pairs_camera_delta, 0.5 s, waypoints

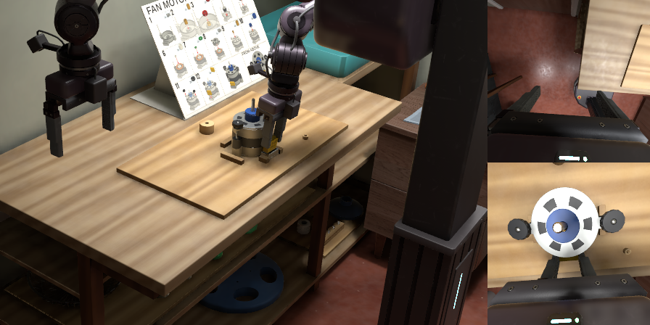R 65 -54 1881, -16 83 53, 60 -35 72, 35. L -269 -46 1362, -5 86 50, 57 -38 72, 110. Base. Camera 953, 6 -86 -50

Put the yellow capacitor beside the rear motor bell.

R: position x=+7 y=+3 z=+2 rotation rx=+2.5 ry=-3.0 rz=+6.1 grip=-4 | L: position x=+1 y=-1 z=+0 rotation rx=+0.0 ry=+0.0 rz=+0.0 | base forward=+0 left=+0 turn_left=+0.0
